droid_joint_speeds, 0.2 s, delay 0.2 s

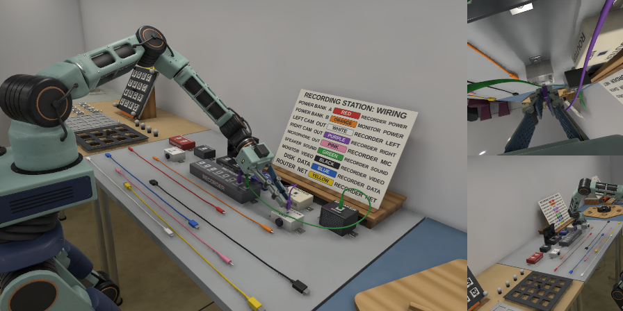R joints -23 70 -42 91 -33 35 122, 552 -287 74, -1 -84 -54, 100 0 -2, 12. Torso joints 370. Base. Camera -103 -822 533, 61 70 -37, 76 -64 3

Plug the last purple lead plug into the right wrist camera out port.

[0.01, 0.07, 0.01, -0.04, 0.02, -0.01, 0.02, 1.00, 0.000, 0.000, 0.000, 0.00]
